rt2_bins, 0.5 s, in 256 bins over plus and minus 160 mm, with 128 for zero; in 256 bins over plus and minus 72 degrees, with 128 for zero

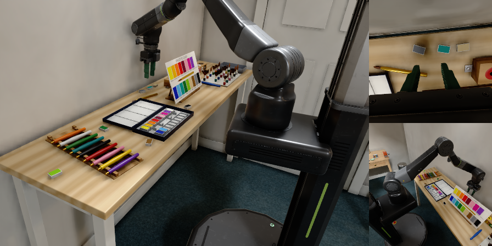R 641 -351 92, 4 0 -100, -15 -99 -1, 41. Base. Camera 98 857 497, 24 -86 -45, -95 -31 7

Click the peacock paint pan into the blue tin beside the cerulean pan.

0 136 101 92 127 127 107 161 128 128 128
